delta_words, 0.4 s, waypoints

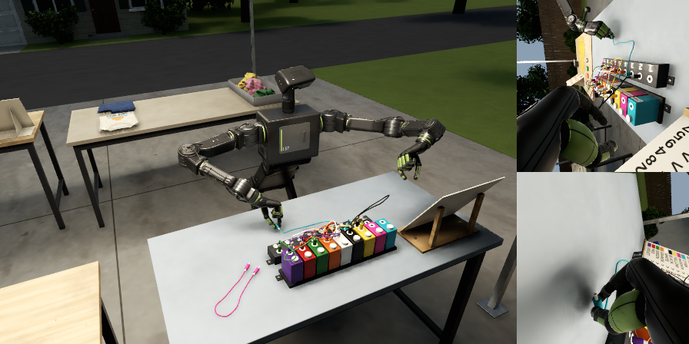R 41 907 1164, 29 84 -47, 85 1 53, 1, tips 15 36 124, 16 59 126, 7 45 64, -10 43 57, -22 42 51. L 562 695 1168, -6 70 -71, 100 0 -8, 13, tips 15 -27 124, 16 -66 126, 7 -44 74, -10 -40 66, -21 -39 59. Base. Camera 935, -2 49 87, 100 4 0

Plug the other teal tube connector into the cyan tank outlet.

R left 10 up 1 near 1 tipaway 1 ccw 17 close 1t501508498i501491497r500500500l500500500 L right 0 open 1t500499500i500500500m500500500r500500500l500500500 B500500500
